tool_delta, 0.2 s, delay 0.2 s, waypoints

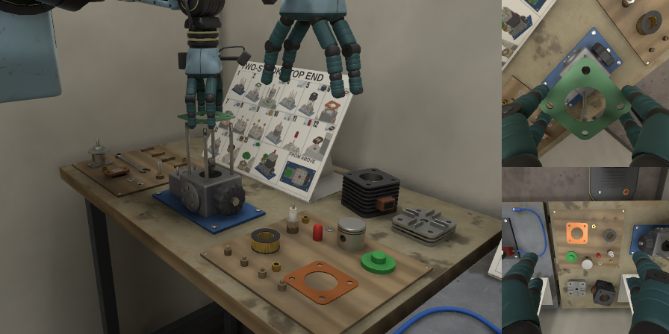R 80 98 623, 0 100 0, -65 0 76, 112, tips 19 -66 131, 19 66 131, -19 66 131, -19 -66 131. L -90 210 883, 1 100 0, -7 0 -100, 88, tips 19 52 131, 19 -52 131, -19 -52 131, -19 53 132. Base. Camera 412, 0 34 94, 100 0 0

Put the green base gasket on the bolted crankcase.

R500500500500500500500 L505500505500499501486t500495501i501509501m501509501r501491501 B500500500
